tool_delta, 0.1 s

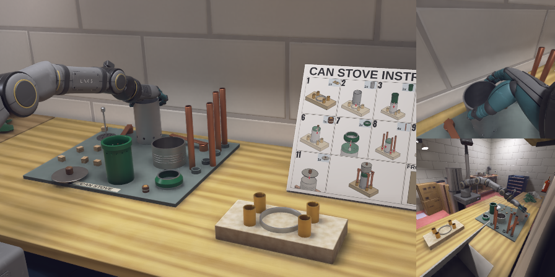R -198 445 1453, -21 65 73, 96 0 28, 68, tips 13 -1 105, 18 79 106, 3 79 105. Base. Camera 573, -2 36 93, 100 5 0

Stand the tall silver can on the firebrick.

R500500499500500500485t500513501i499491501m500494500 B500500500
